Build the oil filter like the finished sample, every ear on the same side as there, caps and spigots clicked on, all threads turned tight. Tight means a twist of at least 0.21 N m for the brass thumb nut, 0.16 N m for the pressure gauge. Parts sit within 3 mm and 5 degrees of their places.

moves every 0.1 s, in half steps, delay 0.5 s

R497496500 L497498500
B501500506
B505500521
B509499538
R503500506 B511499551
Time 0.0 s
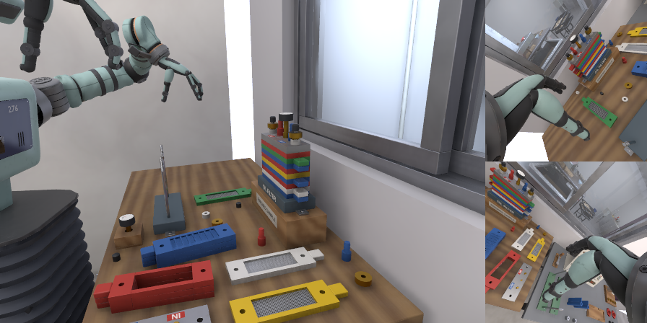C517 R451496338499600499600501505080t513490603i518589604m503590605e372473292 L455516460500600500400500495081t513510603i518411604m503410605e401493525

B512499555
R497496503 B512499551
L493494501 B509500539
B504500520
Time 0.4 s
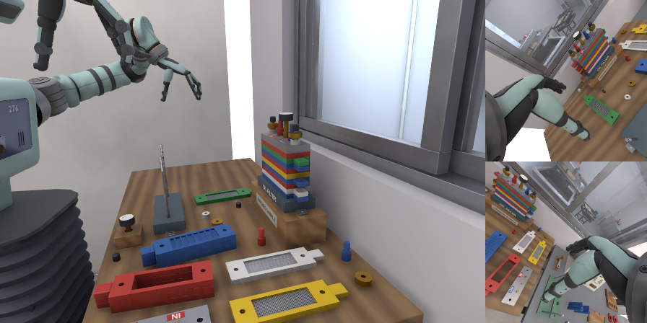C517 R457496345500600500599500511080t513490603i518589604m503590605e381473294 L453515467500600500401500489081t513510603i518411604m503410605e396493529

hold
hold
hold
hold
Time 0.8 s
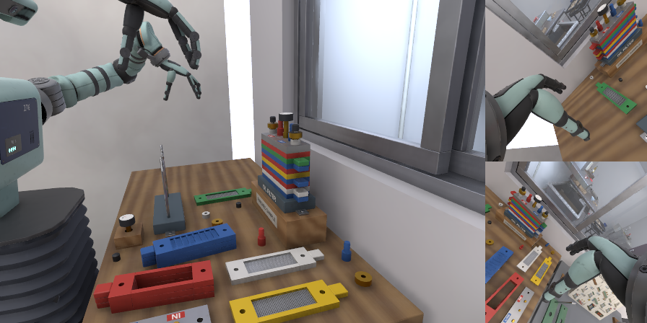C517 R472497365499600499597501525080t513490603i518589604m503590605e403473303 L450516485499600500403499475081t513510603i518411604m503410605e383493537

hold
hold
hold
hold
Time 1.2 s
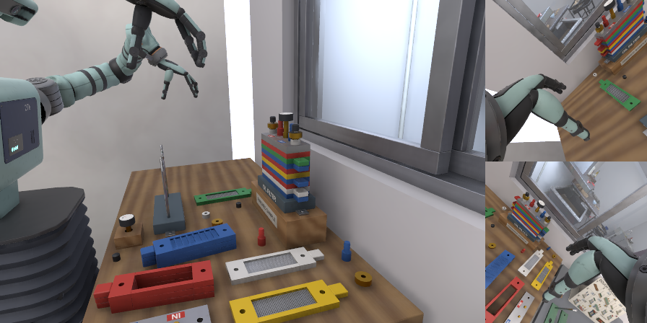C517 R471496365500600499596500526080t513490603i518589604m503590605e404473303 L448515486500600500404500474081t513510603i518411604m503410605e382493538

hold
hold
hold
Ri501500500
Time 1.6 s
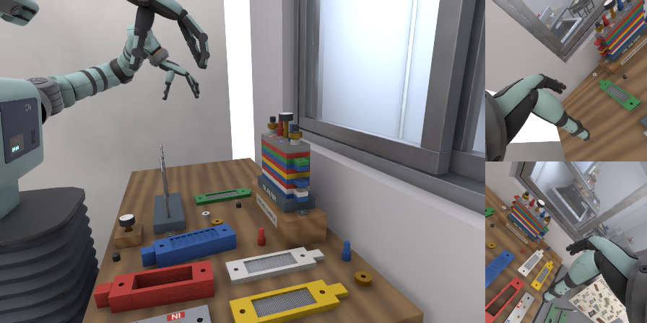C517 R472497366499600499596501526080t513490603i518589604m503590605e404473303 L449516486500600500404500474081t513510603i518411604m503410605e382493537

Rm501500500
Ri502500500m502500500
hold
hold
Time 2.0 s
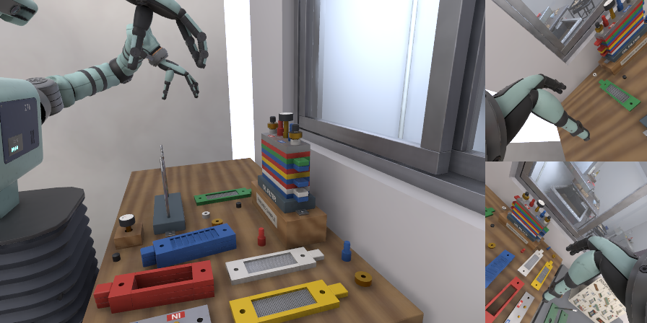C517 R472496365499600499596501526080t513490603i518589604m503590605e404473303 L448516486500600500404500474081t513510603i518411604m503410605e382493537

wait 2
R497504503500514500500t500501500i500497501m500499500
R496514507500532500500t500504501i500493501m500495500e513496510
R494526511500550500500t500505501i500493501e523494517
R494534514500562500500t500507501m500495500e530484527
R496536516500568500500t500504501i501500500m500499500
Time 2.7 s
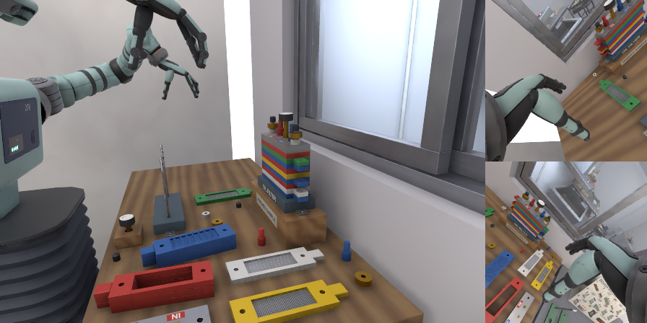C517 R472496365499600499596501526080t513490603i520589604m505590605e404473303 L448516486500600500404500474081t513510603i518411604m503410605e382493537

R494536517500570500500t500512502i500495501m500495501
R494538517500572500500t500501500i500499500m500498500
R494538514500572500500t500507500i499497500m500496500
R494536514500572500500t501518500i499491501m500490500
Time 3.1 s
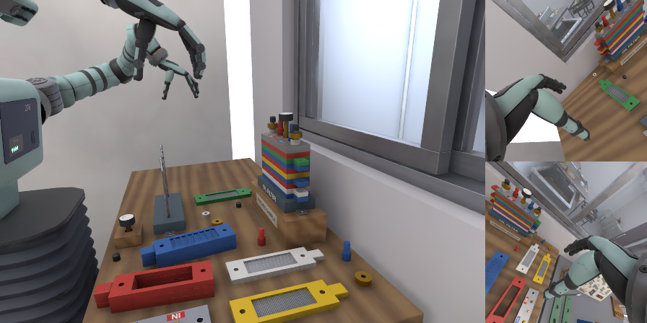C517 R471502367499600500600501491075t513495604i520581606m505585605e408471307 L448516486500600500404500474081t513510603i518411604m503410605e382493537

R494538514500572500500t500496499i500502500m500500499
R496538516500570500500m500503500
R496536516500570500500
R494538514500572500500i500502499e537502562
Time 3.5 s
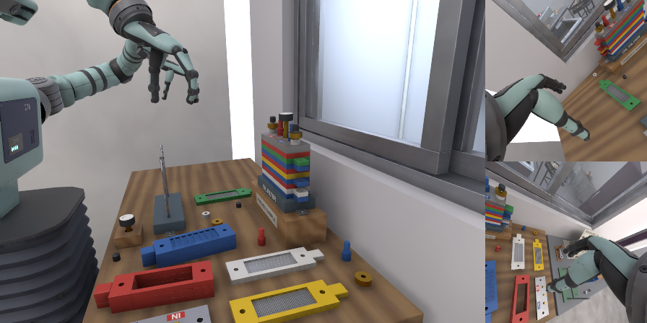C517 R470511371499600500581501441066t513501605i520579606m505581606e416465318 L448516486500600500404500474081t513510603i518411604m503410605e382493537

R494538514500572500500
R494536514500570500500
R494536514500570500500
R496538513500570500500
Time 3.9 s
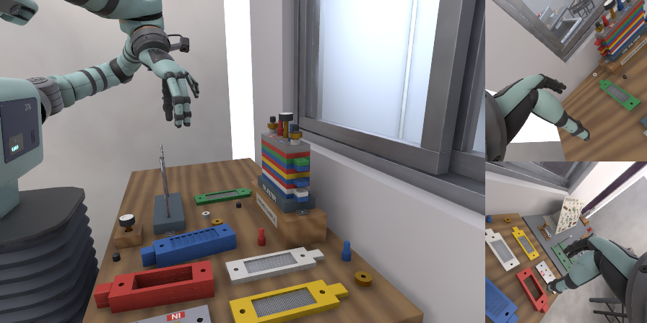C517 R470520374499600500538501408068t513500605i520580606m505581605e425463331 L448516486500600500404500474081t513510603i518411604m503410605e382493537

R496538513500570500500
R496538513501570499500
R496538513501572499500
R493538513500572500500
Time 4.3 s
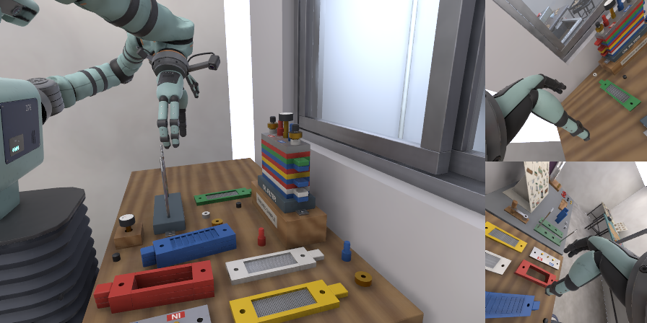C517 R469529378499600500484500401070t513498604i520581605m505581606e433467342 L448516486500600500404500474081t513510603i518411604m503410605e382493537

R493538513500570500500
R494538514501570499500
R496538513501572499500
R496538513501572501500
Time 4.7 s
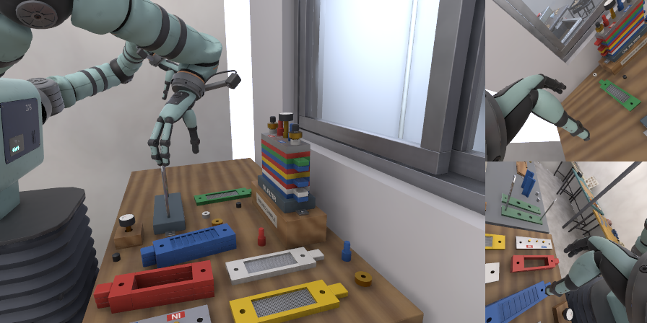C517 R468538381500600500435500424070t513498604i520581605m505581606e440477344 L448516486500600500404500474081t513510603i518411604m503410605e382493537

R494538514501572501500e504570467
R494538514501572499500e499574462
R494540514501572499500e492572458
R494540514500572500500
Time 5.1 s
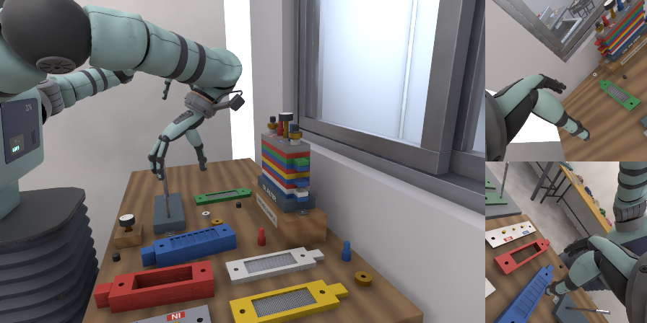C517 R468547384500600500405500468070t513498604i520581605m505581606e444490340 L448516486500600500404500474081t513510603i518411604m503410605e382493538

R494538514500572500500
R496536516501572499500
R494538514501572499500
R494540514501570499500
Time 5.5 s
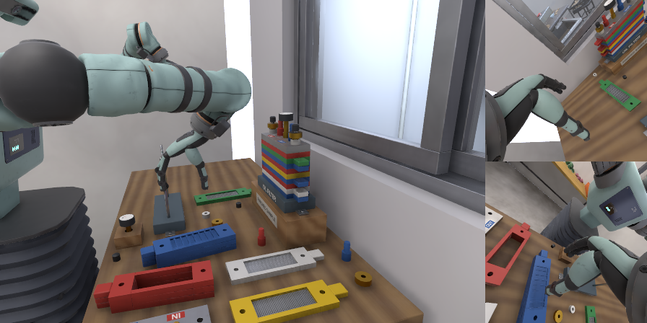C517 R467556388500600500403500522070t513498604i520581605m505581606e443506331 L448516486500600500404500474081t513510603i518411604m503410605e382493538

R494542514501564499500
R494544511501546499500
R496542507501528499500
R497526503501512499500
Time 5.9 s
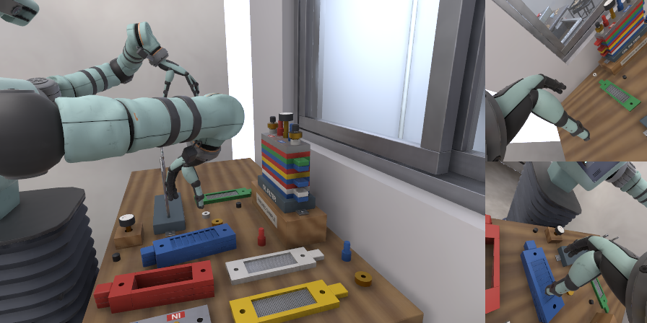C517 R466566391499600499429500570070t513498604i520581605m505581606e438516322 L448516486500600500404500474081t513510603i518411604m503410605e382493538

hold
hold
hold
hold
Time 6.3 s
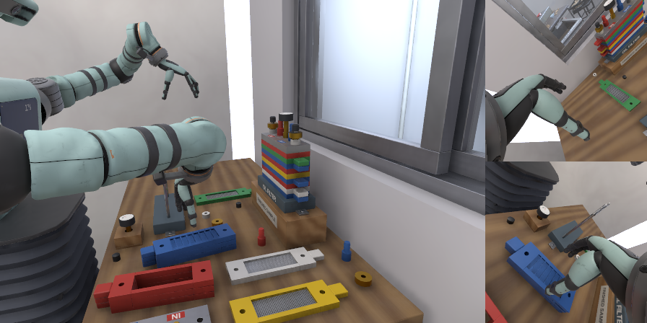C517 R466576393499600500459500591070t513498604i520581605m505581606e434522316 L448516486500600500404500474081t513510603i518411604m503410605e382493537

hold
hold
R497494500
R496494501
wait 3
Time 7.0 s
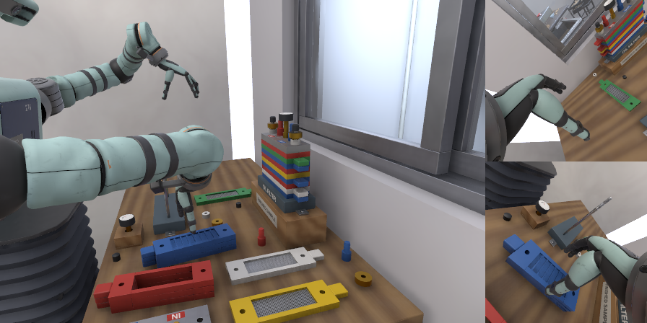C517 R466577393500600500459500591070t513498604i520581605m505581606e434523316 L448516486500600500404500474081t513510603i518411604m503410605e382493537

R499514499500502500500
R499530499
R497534500
R497532500
R497528500
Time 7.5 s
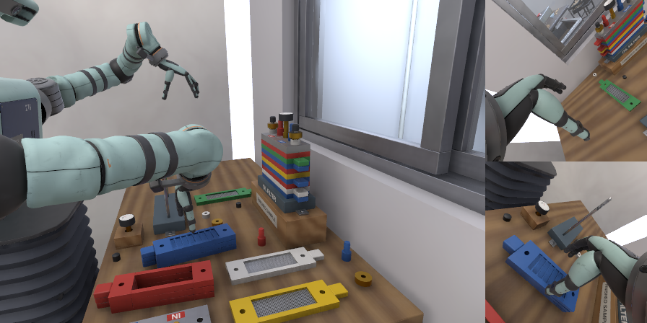C517 R466576393500600500459500591070t513498604i520581605m505581606e434522316 L448516486500600500404500474081t513510603i518411604m503410605e382493537

R497524500
R497514500
hold
hold
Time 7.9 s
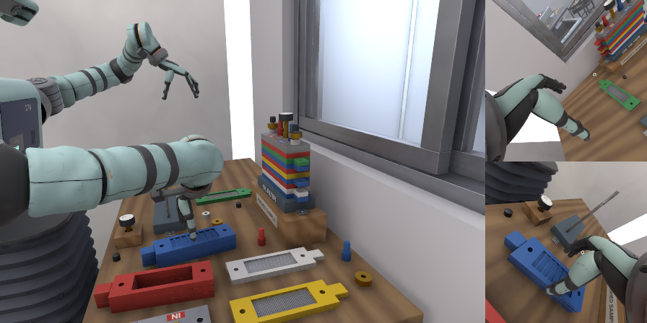C517 R466583393500600500460500592070t513498604i520581605m505581606e434526316 L448516486500600500404500474081t513510603i518411604m503410605e382493537

hold
hold
Rt500506500i500494500m500495500
R499498499t500511500i500489500m500490500
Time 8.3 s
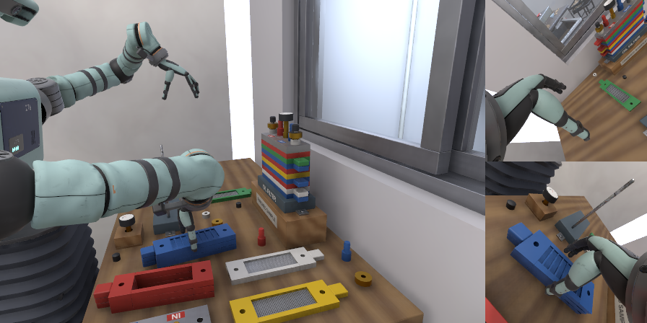C517 R465588393500600500460500592070t513498604i520581605m505581606e434528317 L448516486500600500404500474081t513510603i518411604m503410605e382493537

Rt500507501i500497501m500497500
R497498500t501525498i500489500m500489498
Rt503542489i499479497m500481495
Rt505552478i498471494m499473492
Rt505550479m499474493
Rt505547481
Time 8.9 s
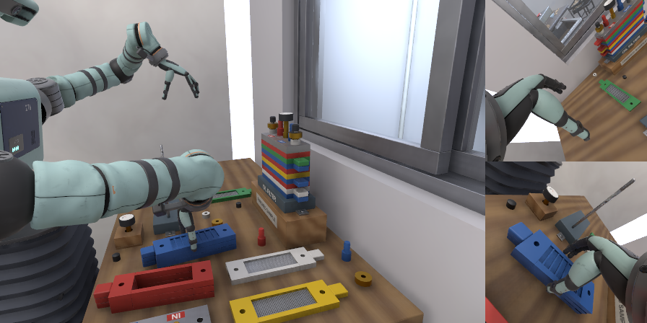C517 R466588393500600500460500592057t513505605i520574605m505575606e433528317 L448516486500600500404500474081t513510603i518411604m503410605e382493537

R499494501t504541486i498476496m500478495
R499488501t503534490i499480497m500482496
R497470500t501527495i499484499m500486498
R494446503500496500500t501519497i500489499m500490499
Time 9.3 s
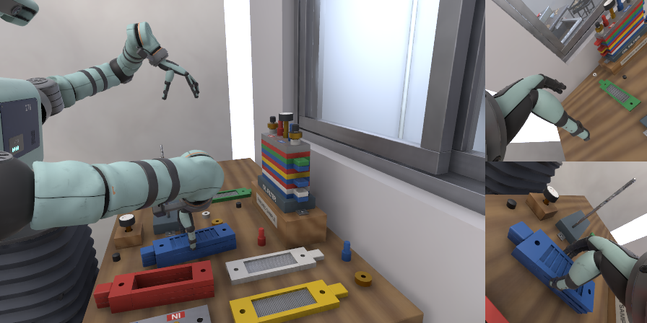C517 R465588393500600500460500592051t513510605i520573605m505573605e433528317 L448516486500600500404500474081t513510603i518411604m503410605e382493537

R489418517500484500500t500511499i500493500m500494500
R482398533500472500500t500508499i500495500m500496500
R475392545500460500500t500506500i499496500m500497500
R469392554500450500500t500508500m500496500
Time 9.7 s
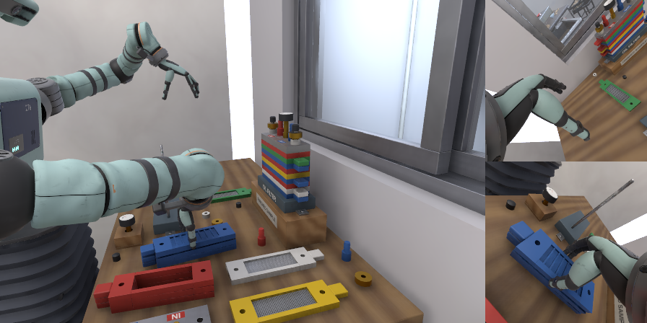C517 R465585393500600500460500592052t513508605i520573605m505573605e434527316 L449516486500600500404500474081t513510603i518411604m503410605e382493537

R467394558500448500500t501515499i499492500m500493499
R466398559500446500500t502526496i499487499m500488498
R462408564500440500500t503537491i499481498m499482496
R459422569500436500500t503536491
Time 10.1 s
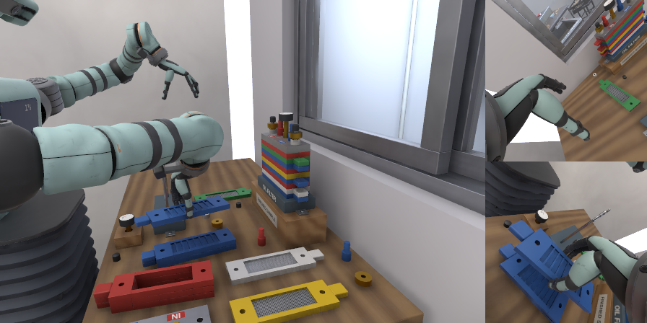C517 R462565399500600500443500582054t513506604i520573605m505573605e438518321 L448516486500600500404500474081t513510603i518411604m503410605e382493537

R458450576499432499500t502533492i499482498m499484496
R456478578499430499500t502528495i499485499m500486498
R458496576500430500500t501521497i499488499m500489498
R460504571500434500500t501516498i499491499m500492499
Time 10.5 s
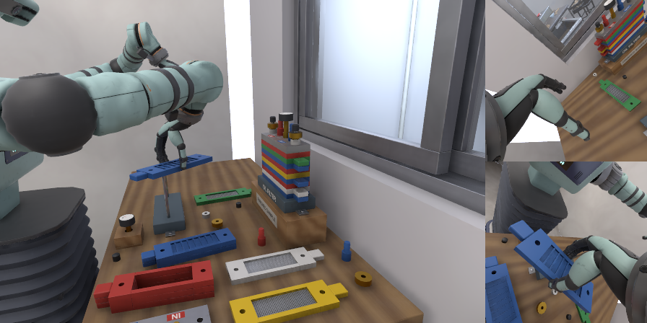C517 R455544412500600500414500551052t513508605i520572605m505573605e446507338 L448516486500600500404500474081t513510603i518411604m503410605e382493537

R469514551501450499500t501512499i500493500m500494499
R479522530501468499500t501509499i500495500m500496499
R490514510t500508500m500497500
Rt500513499i499493500m500494499
